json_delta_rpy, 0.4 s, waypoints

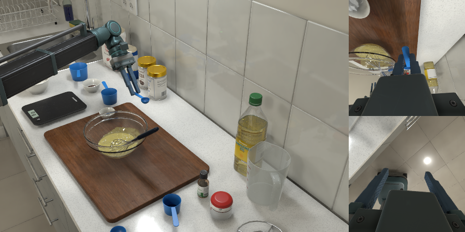R 733 -198 992, -1 0 -100, -3 -100 0, 80. L 430 767 1048, 48 -44 -76, 68 73 1, 11. Camera 835 -404 1748, -18 82 -55, 98 21 -1

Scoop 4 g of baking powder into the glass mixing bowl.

{"right": {"position": {"x": 0.0, "y": 0.1, "z": -0.2}}, "left": {"position": {"x": 3.8, "y": 3.2, "z": -16.2}, "rotation": {"roll": 15.0, "pitch": -1.7, "yaw": -2.8}, "grip": 0.00}}
